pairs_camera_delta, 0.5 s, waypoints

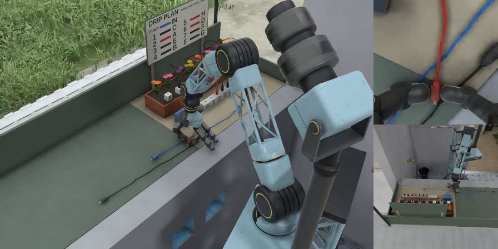R 11 76 1983, -4 81 58, 95 21 -22, 13, tips 0 -20 157, 30 124 158, 0 16 158, -30 122 159. Camera 2276, 0 -76 -65

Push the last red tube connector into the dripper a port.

position x=-1 y=+7 z=+7 rotation rx=+0.1 ry=+0.0 rz=+0.1 grip=+4 thumb thumb_x=+0 thumb_y=-1 thumb_z=+1 index index_x=+0 index_y=+0 index_z=-1 middle middle_x=+0 middle_y=+3 middle_z=+2 ring ring_x=+0 ring_y=+4 ring_z=-4
